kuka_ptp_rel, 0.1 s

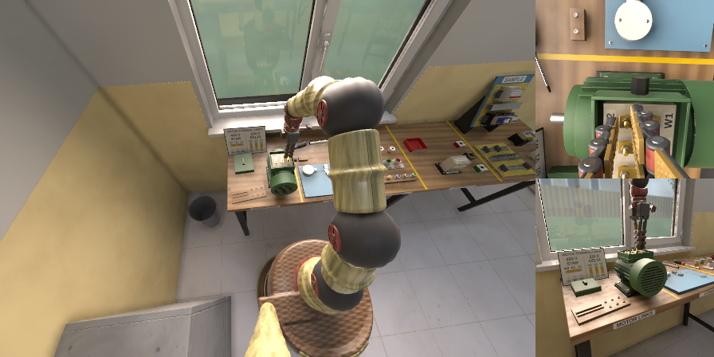R joints -1 19 30 84 0 48 -94, 634 11 208, -1 0 -100, -100 -8 1, 14. Torso joints 254. Camera 47 184 950, 51 -6 -86, -11 -99 0

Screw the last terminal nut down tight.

PTP_REL {A1 0.02, A2 0.06, A3 0.04, A4 -0.01, A5 0.20, A6 -0.08, A7 -12.68}
